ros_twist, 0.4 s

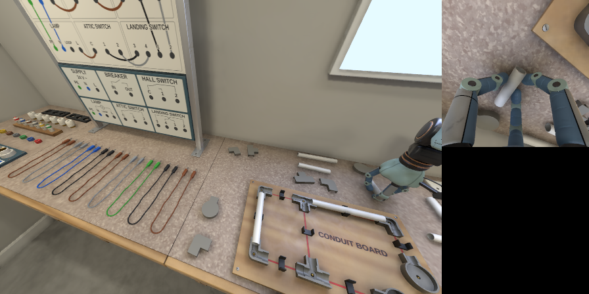R 470 -281 15, 0 -1 -100, 6 100 -1, 24, tips 0 -21 146, 16 11 145, -16 11 145. Base. Camera 87 224 483, 75 12 -65, 16 -99 0

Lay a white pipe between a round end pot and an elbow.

twist: {linear: {x: -0.088, y: 0.024, z: 0.114}, angular: {x: 0.25, y: -0.03, z: -0.05}}
gripper: {position: 0.007}
thumb: {thumb_x: 0.000, thumb_y: 0.003, thumb_z: -0.001}
index: {index_x: 0.005, index_y: -0.003, index_z: 0.002}
middle: {middle_x: -0.006, middle_y: -0.003, middle_z: 0.001}
cmd_vel: {linear: {x: 0.000, y: 0.000}, angular: {z: 0.000}}
